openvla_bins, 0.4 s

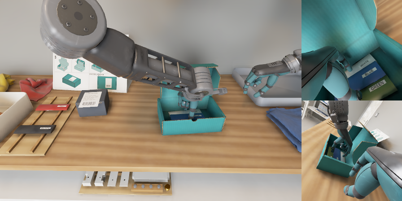R 384 -30 652, -25 78 57, -94 -34 5, 14, tips 15 26 124, 15 67 125, 7 43 74, -10 40 66. L 152 51 698, 1 83 55, 8 55 -83, 34, tips 15 -14 125, 15 -82 125, 6 -44 67, -10 -41 59. Base. Camera 471, -1 -83 -55

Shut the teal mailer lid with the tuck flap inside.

109 111 134 110 158 164 37 128 128 128 128 128 128 128 128 128 128 128 128 124 108 73 145 136 134 91 128 128 128 128 129 128 128 128 134 128 129 133 128 128 128
